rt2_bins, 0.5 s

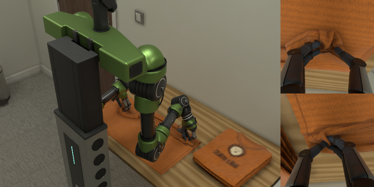R 444 -177 807, 9 2 -100, -2 100 2, 0, tips 0 -6 146, 12 6 147, -12 5 147. L 353 279 816, 11 -4 -99, -1 100 -4, 36, tips 0 27 146, 12 -26 147, -12 -26 147. Base. Camera -701 -1036 2109, 55 60 -58, 74 -67 0

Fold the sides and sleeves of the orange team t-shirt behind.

0 128 128 128 128 128 128 254 128 128 128 128 128 128 128 128 128 128 128 128 128 128 128 217 128 120 128 128 134 128 128 135 128 128 128 128
